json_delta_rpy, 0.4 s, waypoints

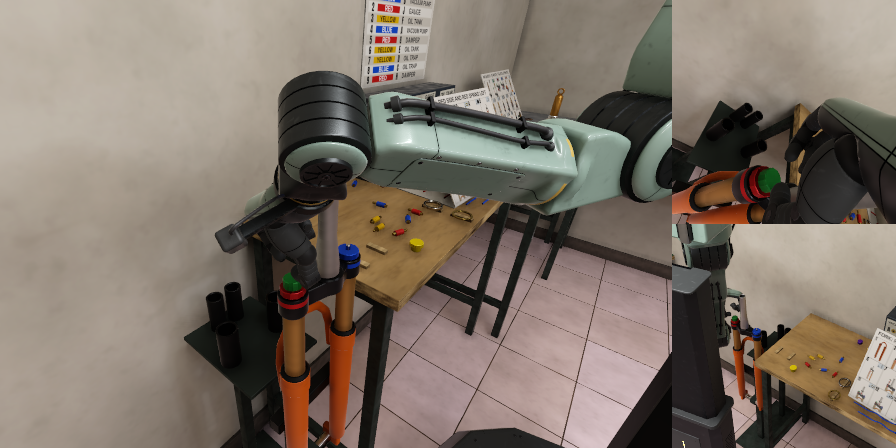R 518 200 327, -10 -24 -97, 87 -48 3, 17, tips 22 31 129, 23 82 131, 8 52 89, -14 48 79. Base. Camera 300 551 622, 35 -80 -48, -91 -42 3

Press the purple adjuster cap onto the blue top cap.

{"arm": {"position": {"x": 0.5, "y": 2.0, "z": 7.1}, "rotation": {"roll": 0.6, "pitch": -0.1, "yaw": 0.1}, "thumb": {"thumb_x": -0.1, "thumb_y": -0.6, "thumb_z": 0.0}, "index": {"index_x": 0.1, "index_y": 0.3, "index_z": -0.1}, "middle": {"middle_x": 0.0, "middle_y": 0.1, "middle_z": -0.3}, "ring": {"ring_x": 0.0, "ring_y": 0.3, "ring_z": -0.7}}}
